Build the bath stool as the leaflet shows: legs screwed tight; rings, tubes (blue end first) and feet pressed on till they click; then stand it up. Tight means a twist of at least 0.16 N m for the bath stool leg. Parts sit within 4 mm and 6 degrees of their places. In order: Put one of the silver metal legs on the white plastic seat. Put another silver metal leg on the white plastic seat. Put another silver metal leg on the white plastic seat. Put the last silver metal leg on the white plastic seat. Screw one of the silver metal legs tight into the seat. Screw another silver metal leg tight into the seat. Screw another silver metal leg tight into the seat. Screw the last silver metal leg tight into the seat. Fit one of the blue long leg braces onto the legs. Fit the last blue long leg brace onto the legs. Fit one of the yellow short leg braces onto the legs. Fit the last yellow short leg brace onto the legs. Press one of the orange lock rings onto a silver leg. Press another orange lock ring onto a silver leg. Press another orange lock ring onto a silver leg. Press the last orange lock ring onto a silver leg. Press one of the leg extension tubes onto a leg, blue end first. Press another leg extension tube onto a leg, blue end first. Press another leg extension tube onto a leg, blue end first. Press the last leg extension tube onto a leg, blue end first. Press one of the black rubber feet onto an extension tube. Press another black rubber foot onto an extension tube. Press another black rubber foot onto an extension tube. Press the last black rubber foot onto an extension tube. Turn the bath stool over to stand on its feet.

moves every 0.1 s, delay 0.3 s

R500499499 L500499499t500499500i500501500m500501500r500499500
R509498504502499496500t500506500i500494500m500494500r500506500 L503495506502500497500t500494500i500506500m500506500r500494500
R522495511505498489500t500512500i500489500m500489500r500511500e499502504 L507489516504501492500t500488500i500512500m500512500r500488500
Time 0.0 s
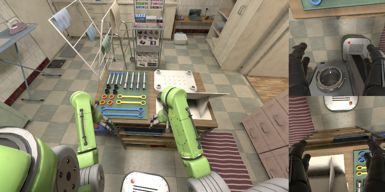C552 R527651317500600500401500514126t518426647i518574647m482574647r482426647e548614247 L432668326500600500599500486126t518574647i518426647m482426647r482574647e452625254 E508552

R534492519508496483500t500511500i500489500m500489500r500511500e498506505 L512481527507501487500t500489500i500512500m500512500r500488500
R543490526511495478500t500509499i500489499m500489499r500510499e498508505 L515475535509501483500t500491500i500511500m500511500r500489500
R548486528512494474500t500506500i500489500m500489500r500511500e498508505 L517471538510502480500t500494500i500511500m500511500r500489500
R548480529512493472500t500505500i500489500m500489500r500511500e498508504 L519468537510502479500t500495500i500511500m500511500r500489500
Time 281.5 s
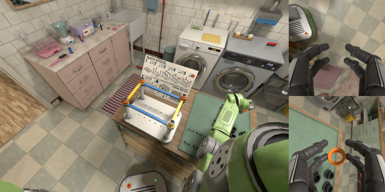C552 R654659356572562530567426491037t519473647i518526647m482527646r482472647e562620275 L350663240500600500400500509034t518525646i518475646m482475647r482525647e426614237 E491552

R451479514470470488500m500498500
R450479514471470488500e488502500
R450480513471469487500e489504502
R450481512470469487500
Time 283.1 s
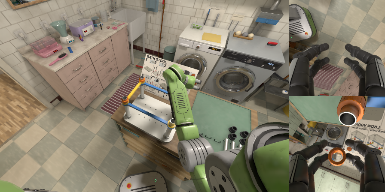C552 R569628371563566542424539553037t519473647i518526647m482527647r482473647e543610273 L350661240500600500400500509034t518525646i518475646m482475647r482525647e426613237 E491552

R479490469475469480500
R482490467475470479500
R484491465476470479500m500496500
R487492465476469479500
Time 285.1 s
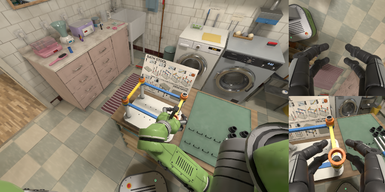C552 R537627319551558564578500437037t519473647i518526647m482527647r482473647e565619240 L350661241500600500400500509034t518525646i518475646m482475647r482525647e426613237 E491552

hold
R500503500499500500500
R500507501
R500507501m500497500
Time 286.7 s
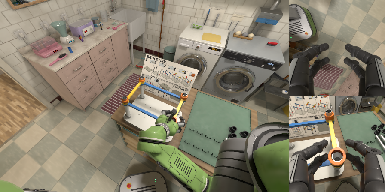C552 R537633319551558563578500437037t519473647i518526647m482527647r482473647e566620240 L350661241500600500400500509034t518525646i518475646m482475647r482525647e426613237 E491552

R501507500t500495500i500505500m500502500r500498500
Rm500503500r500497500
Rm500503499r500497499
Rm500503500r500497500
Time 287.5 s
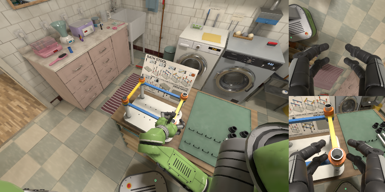C552 R537639319551559563578500437046t519469647i518531647m482530647r482470646e567621239 L350661241500600500400500509034t518525646i518475646m482475647r482525647e426613237 E491552

R500490501
R500497500
hold
Rt500503500i500497500m500497500r500503500
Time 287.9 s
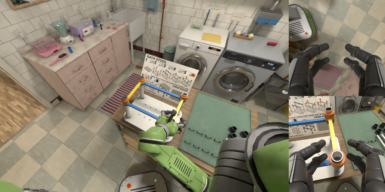C552 R537635320551559563578500437047t519469647i518531647m482531647r482469647e567621239 L350661241500600500400500509034t518525646i518475646m482475647r482525647e426613237 E491552

Rt500509500i500491500m500491500r500508500
Rt500513500i500488500m500488500r500512500
Rt500504499i500495499m500495499r500505499
Rt500514495i500480493m500480493r500521493
Rt500503500i500496500m500496500r500503500
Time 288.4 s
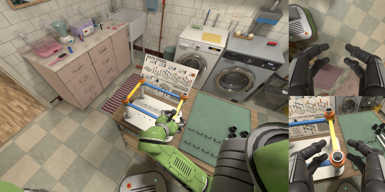C552 R537635320551559563578500437041t519472647i518529647m482529647r482471647e566621239 L350661241500600500400500509034t518525646i518475646m482475647r482525647e426613237 E491552

Rt500507498i500490497m500488496r500511497
Rt500513494i500481491m500471487r500528488
R501500500t500522488i500470482m500462479r500537479
Rt500514493i500481489m500466483r500533483
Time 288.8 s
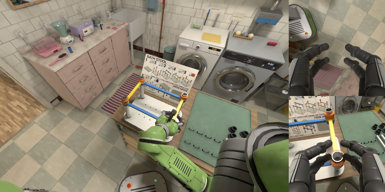C552 R537635320551559563578500437012t519485644i518513643m482522646r482479646e566621239 L350661241500600500400500509034t518525646i518475646m482475647r482525647e426613237 E491552

R501501500t500505498i500493497m500472487r500527488
R501505500t500497501i500503502m500482493r500517493
R501511500t500491504i500513506m500492498r500507498
R501516500t500489504i500515506m500495499r500504499
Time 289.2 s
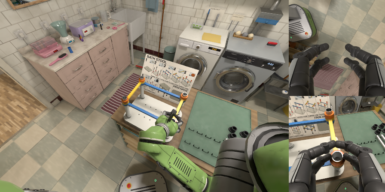C552 R537635320551559563578500437000t519492641i518503639m482522647r482479646e566621239 L350661241500600500400500509034t518525646i518475646m482475647r482525647e426613237 E491552

R501519500t500493502i500510503m500493498r500506498
R501519501t500503499i500496498m500486496r500514496
Rt500513495i500483492m500477491r500524491
Rt500520491i500473486m500466484r500535484
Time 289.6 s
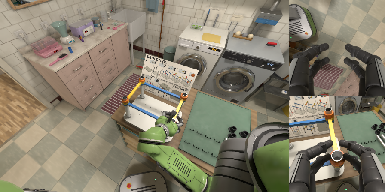C552 R537636320552557564577500437015t519483645i518514645m482522646r482478646e567621240 L351662241500600500400500509034t518525646i518475646m482475647r482525647e426614238 E491552

Rt500517491i500477487m500464482r500536482
R500517501t500510494i500486492m500466484r500535484
R500512501t500503498i500495498m500473490r500527490
R500506501t500491502i500511504m500489497r500511497
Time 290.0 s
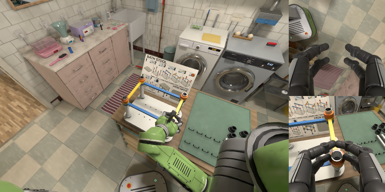C552 R537636320552557564578500437000t519492642i518503639m482522645r482478645e567621240 L350662241500600500400500509034t518525646i518475646m482475647r482525647e426614238 E491552

R501502501t500483505i500522507m500501501r500499501
R501498501t500484505i500522507m500503501r500497501
R500497500
R501494500t500498501i500505501m500502501r500498501
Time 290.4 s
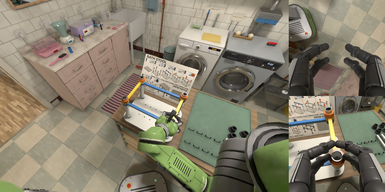C552 R537635320551559563578500437010t519485643i518510642m482522646r482479646e566621239 L350661241500600500400500509034t518525646i518475646m482475647r482525647e426613237 E491552

R501482501500501501500t500501500m500499500
R502472502501503502500i500499500m500499500r500501500
R503475507505511508500t500501500
R504484514509520514500
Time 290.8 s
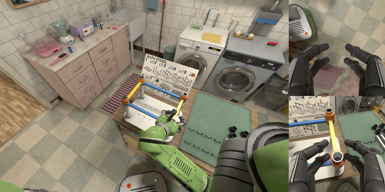C552 R537633320551559563578499437033t519475647i518524647m482524647r482476647e566621239 L350661240500600500400500509034t518525646i518475646m482475647r482525647e426613237 E491552

R506491522512527519500t500501500i500499500
R508494527515531522500
R510496531516533522500
R511498534517534522500
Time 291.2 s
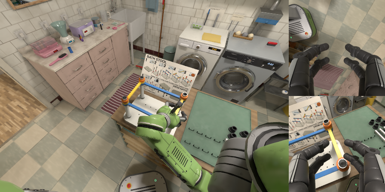C552 R538624324555561557561517423031t519476647i518524647m482523647r482477647e558619243 L350661241500600500400500509034t518525646i518475646m482475647r482525647e426613237 E491552

R512500535518535521500
R512502536518536519500
R513502535519536518500
R515502534520537517500
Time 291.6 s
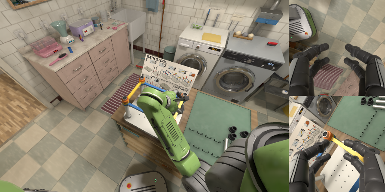C552 R543623338559568543506549413030t519477647i518523646m482523647r482477647e546617254 L351661240500600500400500509034t518525646i518475646m482475647r482525647e426613237 E491552

R516503532519537516500
R518503530519537515500
R522502525520538514500
R525501519520538513500
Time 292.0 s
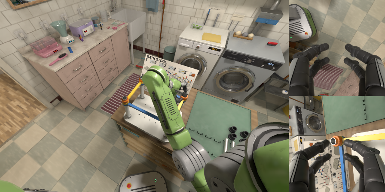C552 R550624354560575526443564448030t519477647i518523646m482523647r482477647e538610273 L351661240500600500400500509034t518525646i518475646m482475647r482525647e426613237 E491552

R528501512520538512500
R531501505519539511500
R533503498518539510500
R535506493518539508500
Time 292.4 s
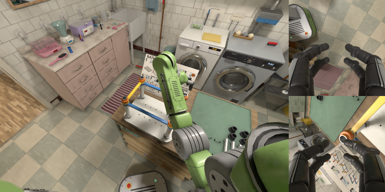C552 R559625362558580515419558500030t519477647i518523646m482523647r482477647e539604282 L351661240500600500400500509034t518525646i518475646m482475647r482525647e426613237 E491552

R536511487518540507500
R536515483517541507500
R535520480517541507500
R533523477516541506500
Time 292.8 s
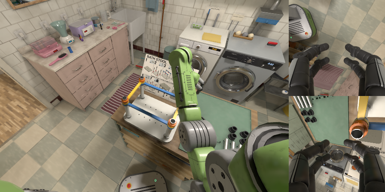C552 R573627361552585505431539561030t519477647i518523646m482523647r482477647e544600286 L350661240500600500400500509034t518525646i518475646m482475647r482525647e426613237 E491552

R533524473515541505500
R532525472515541504500
R531526470515542503500
R530527468514542503500
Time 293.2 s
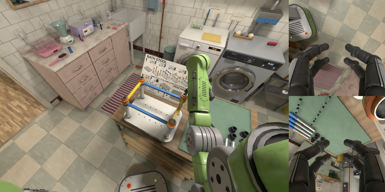C552 R589638350542591496487511599030t519477647i518523646m482523647r482477647e551604280 L350661240500600500400500509034t518525646i518475646m482475647r482525647e426613237 E491552

R529527467513542503500
R529527467513542503500
R529527467512542502500
R528527466511542502500
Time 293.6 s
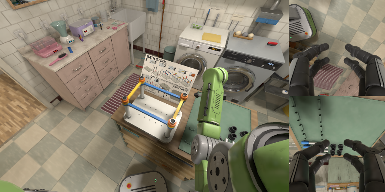C552 R602650337533594491549491587030t519477647i518523646m482523647r482477647e554609272 L350661240500600500400500509034t518525646i518475646m482475647r482525647e426613237 E491552

R528527466511543502500
R528526466511543501500
R528526467510542501500
R526525468509540501500
